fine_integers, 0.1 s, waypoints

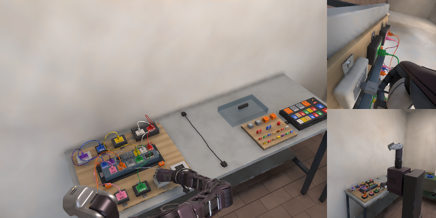R 537 -321 68, 88 -5 -47, 11 99 12, 0, tips 13 31 89, 16 44 91, 5 38 53, -8 35 48, -18 34 43. Base. Camera -355 4 1311, 70 -29 -65, -43 -90 -6
53725,-32150,6779,1921,20504,524,0,1348,3086,8943,1586,4404,9124,539,3769,5314,-819,3487,4773,-1790,3376,4329,0,0,0

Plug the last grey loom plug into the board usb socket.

53644,-32102,7567,1927,20499,487,10,1645,4179,8463,1825,3427,8556,538,3771,5306,-822,3506,4817,-1757,3380,4325,-4,27,-2
